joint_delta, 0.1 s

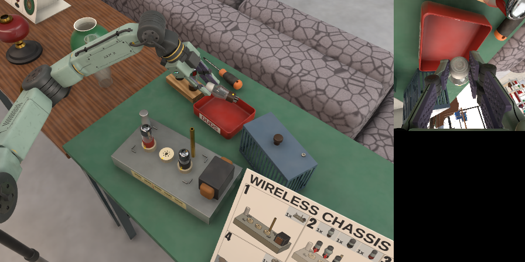R joints -56 82 63 93 -85 -82 29, 855 44 118, 47 -35 -81, 83 50 26, 28. Torso joints 619. Base. Camera 452 -512 833, 32 49 -81, 83 -56 -2

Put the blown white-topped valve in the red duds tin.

R513483514498517514506472 B500500500
